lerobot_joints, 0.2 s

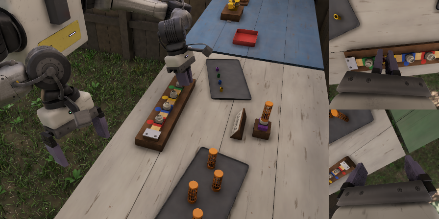R joints 87 77 -75 130 80 -95 -108, 419 -372 204, 29 -11 -95, -35 -94 0, 94. L joints 71 31 -73 114 -120 94 63, 504 81 106, 32 -8 -95, -24 -97 0, 11. Torso joints 249. Camera 728 -689 628, -28 72 -63, 93 36 0
{"right_j1.pos": 86.7, "right_j2.pos": 77.0, "right_j3.pos": -74.6, "right_j4.pos": 130.0, "right_j5.pos": 80.0, "right_j6.pos": -94.5, "right_j7.pos": -108.5, "right_grip.pos": 100, "left_j1.pos": 70.6, "left_j2.pos": 31.0, "left_j3.pos": -72.8, "left_j4.pos": 114.2, "left_j5.pos": -119.9, "left_j6.pos": 94.5, "left_j7.pos": 62.6, "left_grip.pos": 12, "t1.pos": 249.4}

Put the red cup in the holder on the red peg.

{"right_j1.pos": 86.7, "right_j2.pos": 77.0, "right_j3.pos": -74.6, "right_j4.pos": 130.0, "right_j5.pos": 80.1, "right_j6.pos": -94.5, "right_j7.pos": -108.5, "right_grip.pos": 100, "left_j1.pos": 71.5, "left_j2.pos": 23.4, "left_j3.pos": -74.1, "left_j4.pos": 111.6, "left_j5.pos": -120.3, "left_j6.pos": 95.2, "left_j7.pos": 62.3, "left_grip.pos": 10, "t1.pos": 249.4}
